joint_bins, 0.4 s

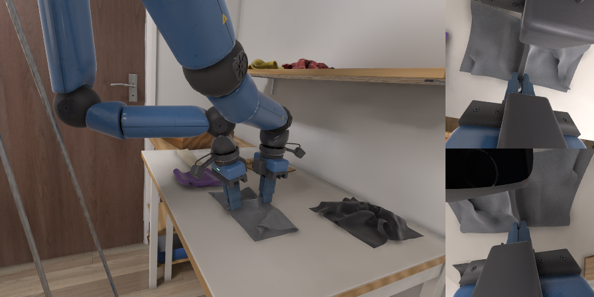R joints -33 39 38 0 -77 -151, 550 87 29, 0 1 -100, -7 100 1, 5. L joints -24 -4 99 -7 -81 29, 446 81 31, 27 2 -96, 7 -100 0, 11. Torso joints 704. Base. Camera 134 -460 336, 43 87 -25, 90 -42 8

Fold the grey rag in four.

128 126 137 128 121 128 11 127 128 133 128 123 128 15 128 128 128 128
